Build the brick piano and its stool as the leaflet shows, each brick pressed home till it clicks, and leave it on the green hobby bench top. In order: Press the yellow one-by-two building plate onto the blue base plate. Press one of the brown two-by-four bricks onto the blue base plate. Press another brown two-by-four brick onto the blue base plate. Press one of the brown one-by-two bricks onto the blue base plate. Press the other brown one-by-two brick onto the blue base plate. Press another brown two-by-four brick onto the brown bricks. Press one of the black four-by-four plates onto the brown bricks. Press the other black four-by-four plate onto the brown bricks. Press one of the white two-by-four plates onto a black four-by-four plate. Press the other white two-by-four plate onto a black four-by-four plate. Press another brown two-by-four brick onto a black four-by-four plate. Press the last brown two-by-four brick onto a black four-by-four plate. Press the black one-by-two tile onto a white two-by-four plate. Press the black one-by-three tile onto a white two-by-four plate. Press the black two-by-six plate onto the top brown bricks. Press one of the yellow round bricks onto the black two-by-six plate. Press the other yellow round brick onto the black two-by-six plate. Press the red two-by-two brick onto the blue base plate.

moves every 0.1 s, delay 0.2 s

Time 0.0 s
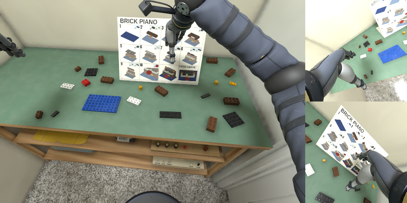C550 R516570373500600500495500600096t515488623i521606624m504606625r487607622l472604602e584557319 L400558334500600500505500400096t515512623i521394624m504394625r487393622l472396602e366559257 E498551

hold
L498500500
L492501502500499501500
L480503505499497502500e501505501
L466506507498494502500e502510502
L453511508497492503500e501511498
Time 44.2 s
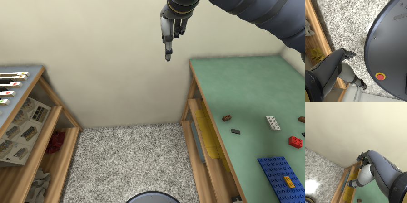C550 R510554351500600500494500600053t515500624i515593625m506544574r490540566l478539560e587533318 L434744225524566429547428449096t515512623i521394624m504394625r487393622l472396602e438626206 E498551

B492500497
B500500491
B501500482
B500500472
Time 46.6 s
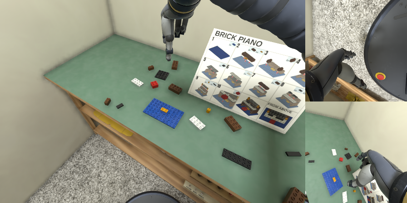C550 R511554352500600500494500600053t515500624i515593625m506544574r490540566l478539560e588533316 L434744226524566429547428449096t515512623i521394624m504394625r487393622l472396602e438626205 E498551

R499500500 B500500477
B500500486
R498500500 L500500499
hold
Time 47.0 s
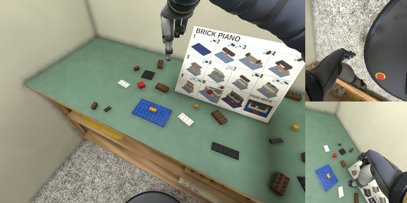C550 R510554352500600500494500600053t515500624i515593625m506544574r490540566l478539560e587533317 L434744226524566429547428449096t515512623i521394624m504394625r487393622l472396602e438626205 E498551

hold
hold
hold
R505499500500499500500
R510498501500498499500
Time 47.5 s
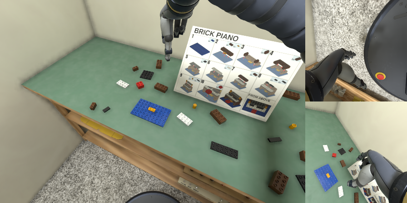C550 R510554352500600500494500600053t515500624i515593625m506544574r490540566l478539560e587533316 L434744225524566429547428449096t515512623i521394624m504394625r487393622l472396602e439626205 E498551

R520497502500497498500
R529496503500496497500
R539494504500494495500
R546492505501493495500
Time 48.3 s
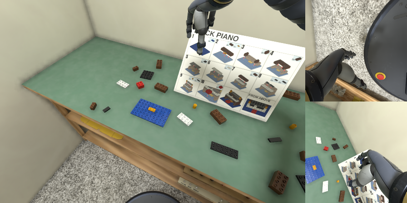C550 R533550355508600502482500598053t515500624i515593625m506544574r490540566l478539560e605535308 L434744225524566429547428449096t515512623i521394624m504394625r487393622l472396602e438626205 E498551

R550492505501493495500
R549492506502492495500
R550492505502492494500
R549492505502492494500
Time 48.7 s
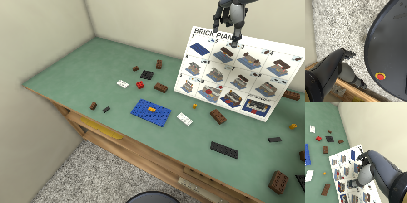C550 R555547357516599505471500596053t515500624i515593625m506544574r490540566l478539560e617537297 L434744226524566429547428449096t515512623i521394624m504394625r487393622l472396602e438626205 E498551

R545493505502493495500
R539494504502494496500e512501482
R532495503502495496500e510500484
R525495502501496497500
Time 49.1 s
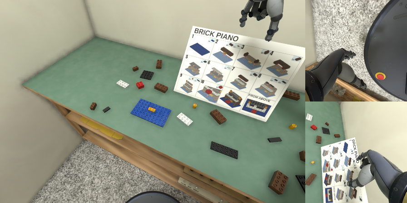C550 R576543360523597510460500592053t515500624i515593625m506544574r490540566l478539560e625539288 L434744226524566429547428449096t515512623i521394624m504394625r487393622l472396602e438626205 E498551

R517497502501497498500
R510498502
R504500501
R501500500
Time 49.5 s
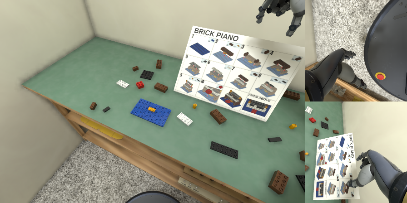C550 R588541361526596514454500589053t515500624i515593625m506544574r490540566l478539560e628539283 L434744225524566429547428449096t515512623i521394624m504394625r487393622l472396602e438626205 E498551

hold
hold
hold
Re497508507
Re495513511
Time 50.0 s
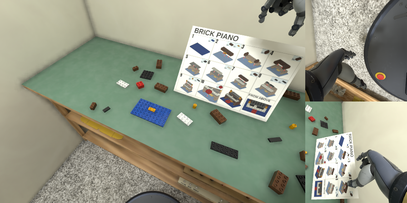C550 R589541361526595514454500589053t515500624i515593625m506544574r490540566l478539560e628540282 L434744225524566429547428449096t515512623i521394624m504394625r487393622l472396602e438626205 E498551

Re495516511
Re493515513
Re492516514
Re490516514 Le500501500
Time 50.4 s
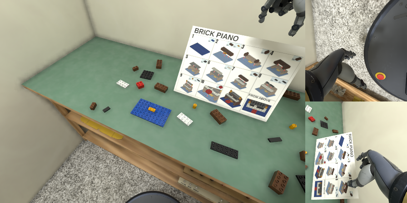C550 R589541361526595514454499589053t515500624i515593625m506544574r490540566l478539560e627544286 L434744225524566429547428449096t515512623i521394624m504394625r487393622l472396602e438626205 E498551

Re489516515
Re487516516
hold
hold
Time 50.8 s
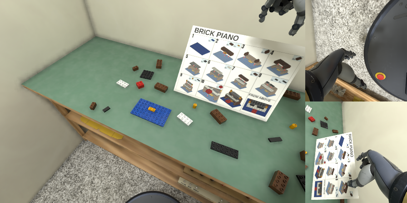C550 R589541361526596514454499589053t515500624i515593625m506544574r490540566l478539560e623551291 L434743225524566429547428449096t515512623i521394624m504394625r487393622l472396602e438625205 E498551

hold
hold
R505501500500499499500
R511502501e507499491
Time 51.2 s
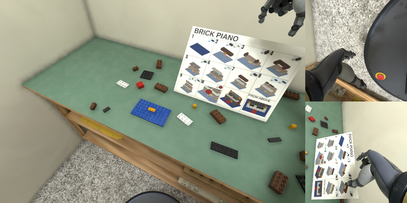C550 R589541361526595514454500589053t515500624i515593625m506544574r490540566l478539560e621554294 L434744226524566429547428449096t515512623i521394624m504394625r487393622l472396602e438626205 E498551

R521503502500498499500e511496486
R531505503501497498500e513498482
R541507504502496498500e514502479
R548508505502495498500
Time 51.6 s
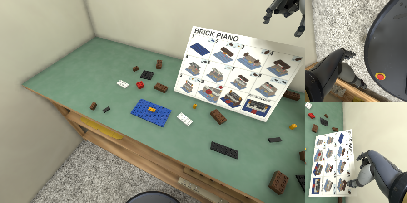C550 R596542362528595515452500588053t515500624i515593625m506544574r490540566l478539560e624553290 L434744225524566429547428449096t515512623i521394624m504394625r487393622l472396602e439626205 E498551

R551508505502495497500
R551508505502495497500
R551508505502495497500
R552509505502495496500
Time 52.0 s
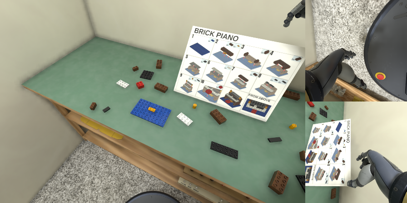C550 R616546365530593519446500584053t515500624i515593625m506544574r490540566l478539560e629554282 L434744225524566429547428449096t515512623i521394624m504394625r487393622l472396602e438626205 E498551

R552509505502495496500
R551508505502496497500
R549507505503496497500
R546508505503496497500
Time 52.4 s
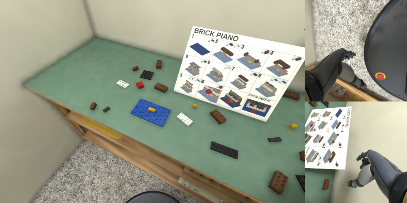C550 R636549367532592523440500580053t515500624i515593625m506544574r490540566l478539560e631554278 L434744226524566429547428449096t515512623i521394624m504394625r487393622l472396602e438626205 E498551

R539511504502496497500
R531515504502496497500
R524527503502496497500
R520539502502496497500
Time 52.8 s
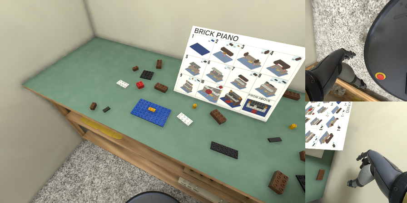C550 R657554370534590529435500576053t515500624i515593625m506544574r490540566l478539560e630552281 L434744225524566429547428449096t515512623i521394624m504394625r487393622l472396602e438626205 E498551

R517548500502496497500
R512551500502495497500
R508553500503495497500
R504553500503495498500
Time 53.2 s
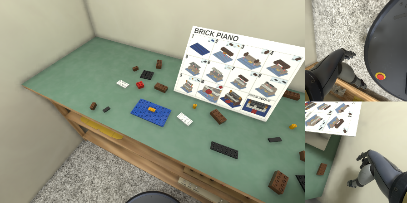C550 R666571371535587534430500572053t515500624i515593625m506544574r490540566l478539560e631557278 L434744225524566429547428449096t515512623i521394624m504394625r487393622l472396602e438626205 E498551

R503552499503495498500
R503551500503495498500
R503549499502496498500
R501544499502496498500
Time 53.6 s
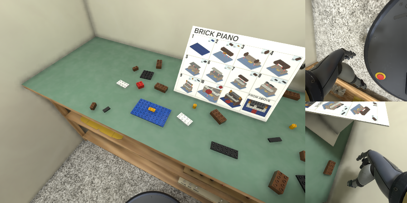C550 R668594371535584540425500566053t515500624i515593625m506544574r490540566l478539560e632565272 L434744225524566429547428449096t515512623i521394624m504394625r487393622l472396602e438626205 E498551

R500535499502497498500
R500527499501498498500
R500518500
R499511501
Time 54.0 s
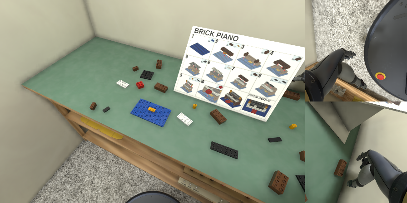C550 R668611371536582545422500562053t515500624i515593625m506544574r490540566l478539560e631573270 L434744225524566429547428449096t515512623i521394624m504394625r487393622l472396602e438626205 E498551

R499505501
hold
hold
hold
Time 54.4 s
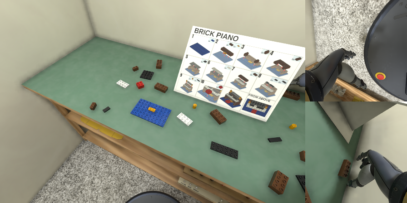C550 R668616371536582545421501562053t515500624i515593625m506544574r490540566l478539560e630575271 L434744225524566429547428449096t515512623i521394624m504394625r487393622l472396602e438626205 E498551

hold
R501502498
R501506497
R501512498501500501500
R500517500
R500516500
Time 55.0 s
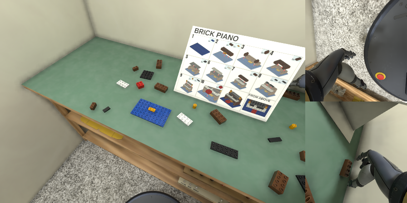C550 R669617370536582545421500562053t515500624i515593625m506544574r490540566l478539560e630576270 L434744226524566429547428449096t515512623i521394624m504394625r487393622l472396602e438626205 E498551

R500512500e499501501
R500507500
R500503500t500504500i500496500
R500502500t500505500i500495500
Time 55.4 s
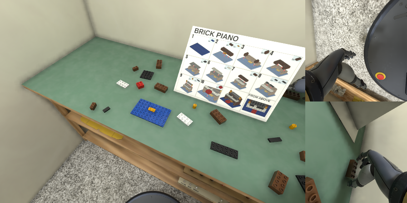C550 R669624370535582545421499562053t515500624i515593625m506544574r490540566l478539560e629578271 L434744225524566429547428449096t515512623i521394624m504394625r487393622l472396602e438626205 E498551

Rt500505500i500495500
R500501500t500505500i500495500
Rt500505500i500495500
Rt500505500i500495500
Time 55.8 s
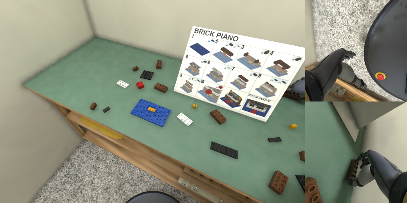C550 R669625370535582545421499562046t515505624i515588625m506544574r490540566l478539560e629578271 L434744225524566429547428449096t515512623i521394624m504394625r487393622l472396602e438626205 E498551

Rt500501500i500499500
Rt501516499i501484499m500500498r500500499l501500499
Rt502531496i503469495m500500497r500500497l501500497
Rt503542490i504459489m500500497
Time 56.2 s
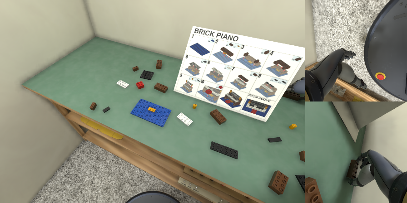C550 R669625370535582545421499562042t515508624i515585625m506544574r490540566l478539560e629578272 L434744225524566429547428449096t515512623i521394624m504394625r487393622l472396602e438626205 E498551

Rm500500497r500500497l501500497
Rt503543489i505458488m500500497r500500497
R500500499m500500497r500500497l501501498
Rt502542489m500500497r500500497l500500498
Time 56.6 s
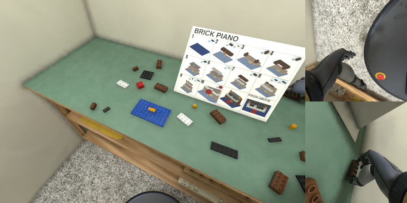C550 R669625370535582546421499562038t515510624i513583625m506544570r490540562l479539556e629578272 L434744225524566429547428449096t515512623i521394624m504394625r487393622l472396602e438626205 E498551

hold
Rm500500497r500501497l500500498
hold
R500496500t502542489i507457488m500500497l500501498
R500488500
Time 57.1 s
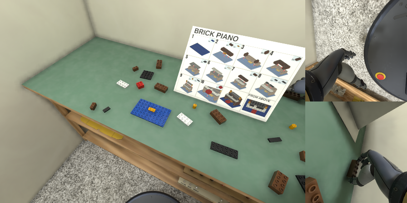C550 R669625370535582546421499562038t515511625i513583625m506544566r491540558l479539553e629578271 L434744225524566429547428449096t515512623i521394624m504394625r487393622l472396602e438626205 E498551

R500479500m500501498r499501499l500501499
R500471500
R500462500
R500453500t501542489r500502499l500501500
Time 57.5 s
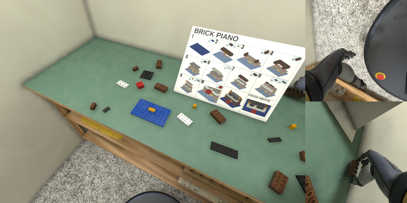C550 R669619370535582545421500562038t515511625i513583625m506544563r490541557l479541551e630576270 L434744225524566429547428449096t515512623i521394624m504394625r487393622l472396602e438626205 E498551

R500447499
R499445500
R499444500
R500444500
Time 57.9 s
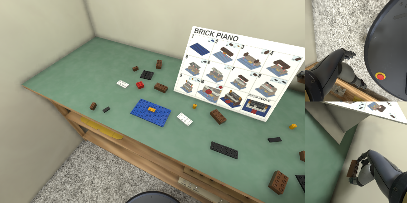C550 R669598370535582546421500562038t514511625i513583625m506545562r490543556l478542551e632569269 L434744225524566429547428449096t515512623i521394624m504394625r487393622l472396602e438626205 E498551

R501444499
R500444500
R500445500
R499446501
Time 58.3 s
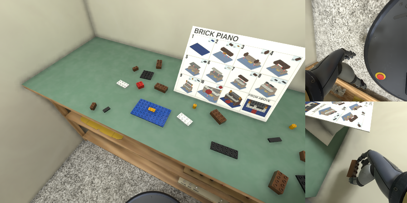C550 R669577370535582546421499562038t514511625i513583625m506545562r490543556l478542551e632561274 L434744225524566429547428449096t515512623i521394624m504394625r487393622l472396602e438626205 E498551

R497450501
R492457502
R483468502
R471482503e503505496
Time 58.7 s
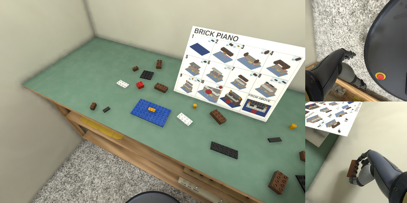C550 R668552370535582546421499561038t514511625i513583625m506545562r490543556l478542551e629549283 L434744225524566429547428449096t515512623i521394624m504394625r487393622l472396602e438626205 E498551

R460496505500501500500t502541489e507518488 Le500500499
R451506506e508522484
R446511506
R445513505
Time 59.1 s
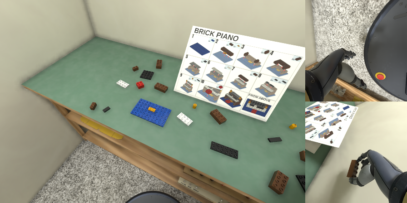C550 R654546372536582545422500562038t513511625i513583625m506545562r490543556l478542551e629549282 L434744225524566429547428449096t515512623i521394624m504394625r487393622l472396602e438626205 E498551

R445513505500500501500
R445512505
R445512506500500500500
R445512506500501500500
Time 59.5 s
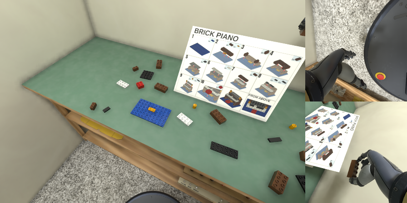C550 R631551374536582545422500563038t513511624i514583625m506545562r490543556l478542551e631557277 L434744226524566429547428449096t515512623i521394624m504394625r487393622l472396602e438626205 E498551

R446512506
R446512505
R446512505
R446512506
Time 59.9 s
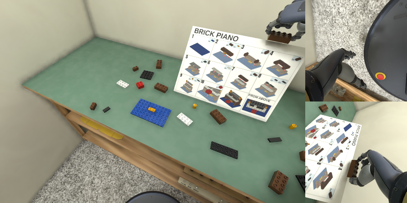C550 R607556376537582544423500564038t513511624i514583625m506545562r490543556l478542551e629561280 L434744225524566429547428449096t515512623i521394624m504394625r487393622l472396602e438626205 E498551

R445512506
R445511506500501501500
R446511506
R446512505
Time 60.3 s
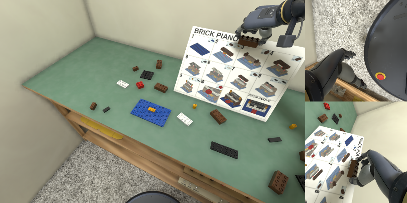C550 R584562378536582544423500564038t513511624i514583625m506545562r490543556l478542551e623565288 L434744225524566429547428449096t515512623i521394624m504394625r487393622l472396602e438626205 E498551

R446512505
R446512506e473503525
R446512505500501499500e470503525
R446512505
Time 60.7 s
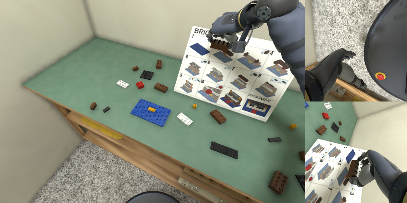C550 R560567380536582544424499564038t512511624i514583625m506545562r490543556l478542551e613569299 L434744225524566429547428449096t515512623i521394624m504394625r487393622l472396602e438626205 E498551

R445511505
R446512506
R446512506501500501500
R446512505
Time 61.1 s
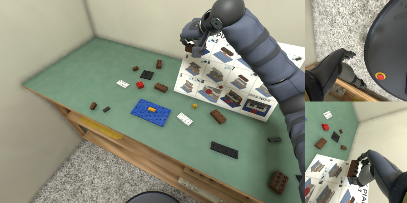C550 R537572382538582543424500565038t512511624i514583625m506545562r490543556l478542551e598570310 L434744225524566429547428449096t515512623i521394624m504394625r487393622l472396602e438626205 E498551

R446511505500501500500
R446511505
R447511505
R451511505
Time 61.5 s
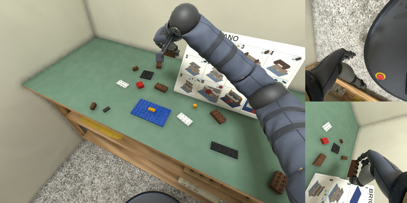C550 R514577384538582543425500566038t512511624i514583625m506545562r490543556l478542551e580572317 L434744225524566429547428449096t515512623i521394624m504394625r487393622l472396602e438626205 E498551

R459509504501500500500
R467507503
R476505502t504542489
R485504501
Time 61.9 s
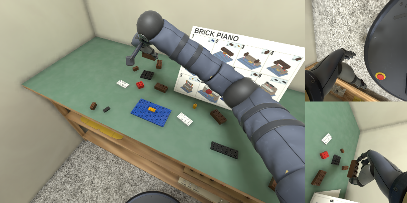C550 R494581386538582543425500567038t512511624i514583625m506545562r490543556l478542551e563571321 L434744225524566429547428449096t515512623i521394624m504394625r487393622l472396602e439626205 E498551

R492502501
R497500500
hold
hold
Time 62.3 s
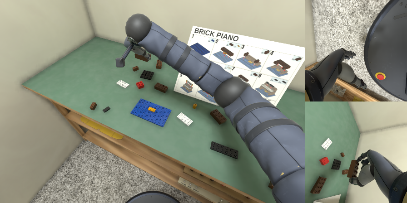C550 R488583387538582543425500566038t512511624i514583625m506545562r490543556l478542551e556571321 L434744225524566429547428449096t515512623i521394624m504394625r487393622l472396602e439626205 E498551

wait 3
R500500501
hold
Rt505542489
R500500500500501500500
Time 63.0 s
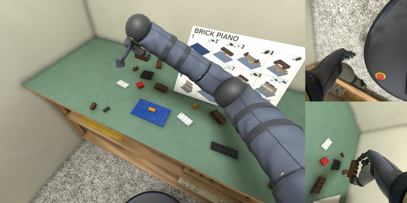C550 R488583387538582543425500566038t512511624i514583625m506545562r490543556l478542551e556571321 L434744225524566429547428449096t515512623i521394624m504394625r487393622l472396602e439626205 E498551

hold
hold
R501496500e503493501 L500496500e500496500
R501489500e503486501 L500489500e500489500
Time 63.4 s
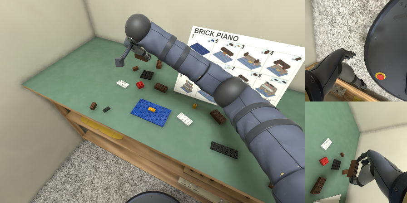C550 R488583387538582543426500567038t513511625i514583625m506545562r490543556l478542551e556571321 L434744225524566429547428449096t515512623i521394624m504394625r487393622l472396602e439626205 E498551

R500481500e501481500 L500482500e500482500
R499476499e499478500 L500476500e500478497
R500473499e499476501 L500473500e500476495
R500476500e500478500 L500476500e500478498
